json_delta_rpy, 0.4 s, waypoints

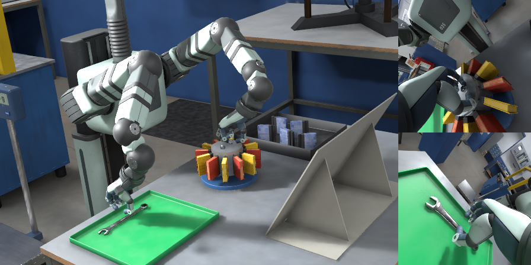R 355 -366 30, 1 1 -100, -100 4 -1, 15, tips 14 20 91, 14 59 91, 6 37 62, -8 34 55. L 461 8 102, 0 0 -100, 93 37 0, 10, tips 15 -23 90, 15 -55 91, 6 -37 54, -9 -36 48. Base. Camera 1416 -1276 784, -60 71 -37, 79 61 -9

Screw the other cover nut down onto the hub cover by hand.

{"right": {"position": {"x": 0.0, "y": -0.2, "z": 0.0}, "rotation": {"roll": -0.1, "pitch": 0.0, "yaw": 0.0}, "grip": 0.18, "thumb": {"thumb_x": 0.1, "thumb_y": 0.1, "thumb_z": 0.0}, "index": {"index_x": 0.0, "index_y": 0.2, "index_z": -0.2}, "middle": {"middle_x": 0.0, "middle_y": 0.0, "middle_z": 0.1}, "ring": {"ring_x": 0.0, "ring_y": 0.1, "ring_z": -0.8}}, "left": {"position": {"x": -1.2, "y": 1.7, "z": 0.8}, "rotation": {"roll": 0.0, "pitch": -0.4, "yaw": 54.8}, "grip": 0.15, "thumb": {"thumb_x": -0.6, "thumb_y": 2.0, "thumb_z": 0.5}, "index": {"index_x": -0.7, "index_y": -2.3, "index_z": 1.3}, "middle": {"middle_x": 0.0, "middle_y": 0.2, "middle_z": 8.0}, "ring": {"ring_x": 0.0, "ring_y": 1.4, "ring_z": 6.7}}, "base": {"forward": 0.1, "left": 0.0, "turn_left": 0.0}}
